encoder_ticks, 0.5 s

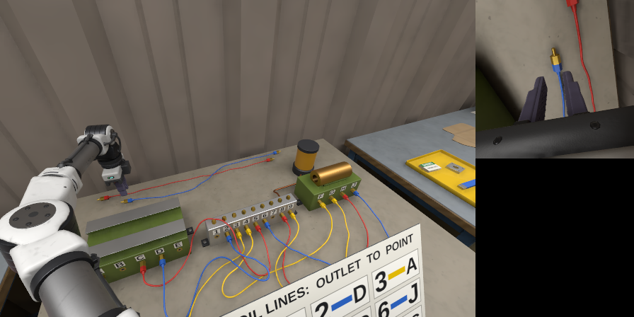R joints -36 94 101 49 -100 -84 -97, 909 143 70, 0 1 -100, 99 -10 0, 23. Torso joints 674. Base. Camera 250 -32 629, 74 -30 -61, -37 -93 0
1639,3119,3200,2608,911,1088,949,23,674,0,0,2048

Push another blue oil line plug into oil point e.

1658,3064,3202,2565,940,1119,978,23,674,0,0,2048
